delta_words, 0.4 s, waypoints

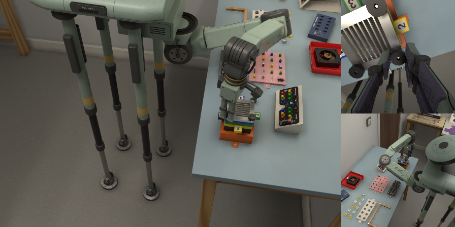R 182 892 754, 0 100 0, -51 0 -86, 22. Base. Camera 1025, 0 77 64, 100 0 0

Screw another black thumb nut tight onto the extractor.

R right 0 cw 57 close 6 B500500500
